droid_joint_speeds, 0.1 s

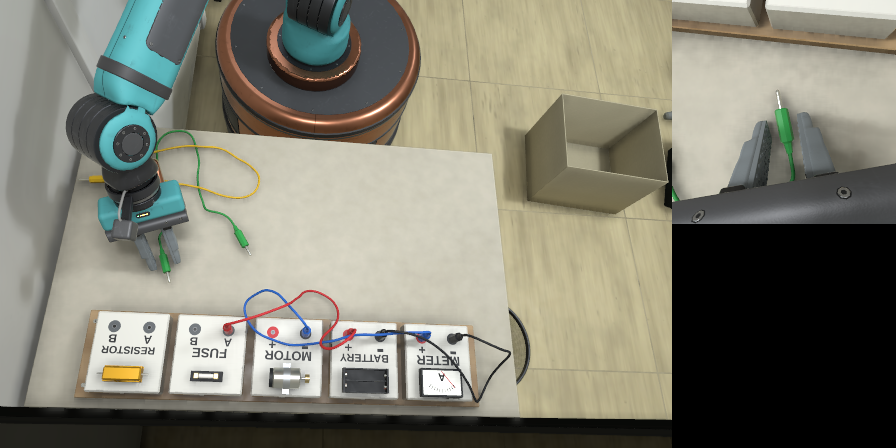R joints 2 13 103 28 46 120, 831 42 15, 36 32 -88, 67 -75 0, 25. Camera 983 293 789, -38 -3 -92, -37 92 12

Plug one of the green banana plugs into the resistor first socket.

[0.03, -0.01, 0.03, 0.12, -0.04, -0.12, 1.00]
